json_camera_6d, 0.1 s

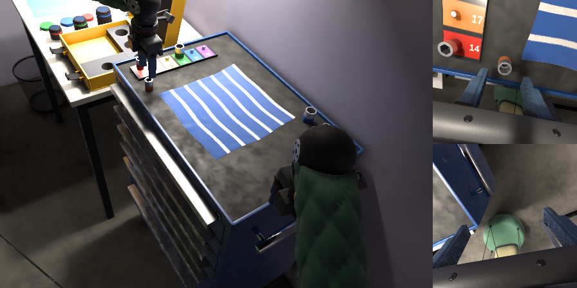R 137 153 669, -9 66 75, 35 72 -60, 110. L -200 -220 1032, -9 66 75, 55 66 -51, 50. Base. Camera 1688, 9 -66 -75
{"right": {"position": [0.137, 0.153, 0.669], "rotation": [0.932, -0.207, 0.296, 0.350, 0.723, -0.595], "gripper": 0.110}, "left": {"position": [-0.200, -0.220, 1.032], "rotation": [0.831, -0.365, 0.420, 0.549, 0.661, -0.512], "gripper": 0.050}, "base": [0.000, 0.000, 0.000]}

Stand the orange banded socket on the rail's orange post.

{"right": {"position": [0.137, 0.153, 0.669], "rotation": [0.932, -0.207, 0.296, 0.350, 0.723, -0.595], "gripper": 0.110}, "left": {"position": [-0.201, -0.206, 1.049], "rotation": [0.831, -0.363, 0.421, 0.548, 0.662, -0.511], "gripper": 0.050}, "base": [0.000, 0.000, 0.000]}
